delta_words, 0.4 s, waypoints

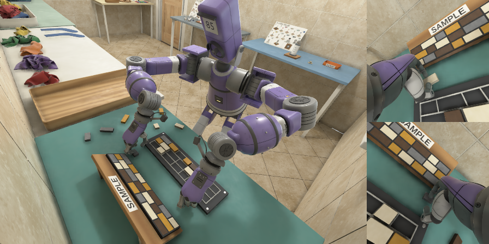R -130 592 503, 10 99 10, -68 14 -72, 15, tips 17 26 107, 17 68 108, 7 44 74, -10 40 66. L 77 574 286, 1 100 2, 61 -2 79, 9, tips 17 -30 107, 18 -62 108, 7 -44 63, -10 -43 56. Base. Camera 605, 7 64 76, 99 -10 0

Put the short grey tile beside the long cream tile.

R right 2 down 4 away 2 tipaway 0 open 1t499499500i500500500m500500500r500500500 L right 18 up 11 away 57 tipaway 3 cw 9 tipright 3 close 9t500494497i501506498m500500500r500499500 B500500500
